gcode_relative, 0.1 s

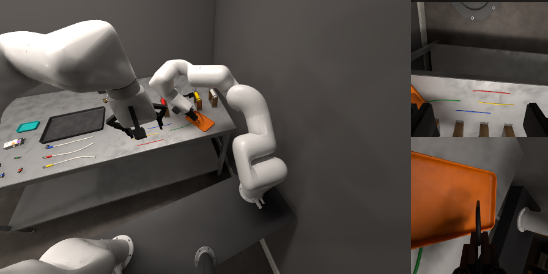R 515 -183 78, -45 -53 -72, -64 -37 67, 3. L 318 42 291, 0 0 -100, 0 100 0, 89. Camera -34 -29 647, 55 -23 -81, -39 -92 0

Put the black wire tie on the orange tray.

T1 G91 G1 X-0.1 Y0.2 Z-6.1 A0.0 B0.0 C0.0 S0.0
